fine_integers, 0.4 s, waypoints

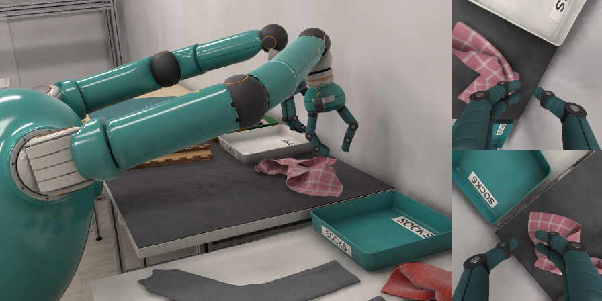R 684 -146 107, 15 -10 -98, -80 58 -18, 27, tips 0 -23 145, 12 21 146, -12 22 147. L 716 38 115, 30 -10 -95, 91 32 25, 19, tips 0 19 145, 12 -18 146, -12 -18 147. Base. Camera 49 -1191 498, 32 90 -30, 93 -36 -8
68424,-14552,10721,-13903,27132,-2405,2749,0,-2294,14525,1151,2133,14644,-1152,2196,14679,71585,3843,11512,16706,22840,1340,1924,0,1875,14538,1152,-1759,14639,-1151,-1757,14657,0,0,0

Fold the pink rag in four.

66546,-16263,8029,-7408,30298,-519,2746,0,-2314,14536,1151,2121,14649,-1152,2212,14674,71680,-2054,9739,13182,24471,-589,1985,0,1907,14548,1152,-1796,14650,-1151,-1816,14665,0,1,0
